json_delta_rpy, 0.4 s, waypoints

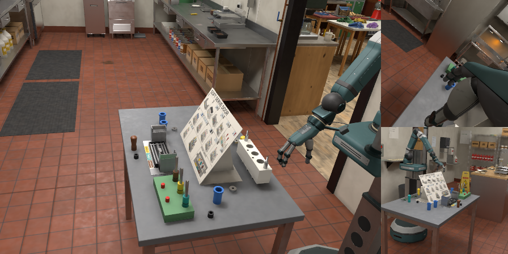R 2 468 1087, -10 2 -100, 5 100 1, 84, tips 15 -3 125, 21 96 125, 4 97 125. Base. Camera -744 1156 1714, 82 -31 -49, -31 -95 7

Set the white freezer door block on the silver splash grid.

{"arm": {"position": {"x": -0.3, "y": 0.0, "z": 0.0}, "rotation": {"roll": 0.0, "pitch": 0.1, "yaw": 0.1}, "grip": 0.87, "thumb": {"thumb_x": 0.1, "thumb_y": 0.1, "thumb_z": 0.0}, "index": {"index_x": -0.1, "index_y": 0.0, "index_z": 0.3}, "middle": {"middle_x": 0.0, "middle_y": 0.1, "middle_z": 0.0}}, "base": {"forward": 107.0, "left": -0.2, "turn_left": -0.1}}
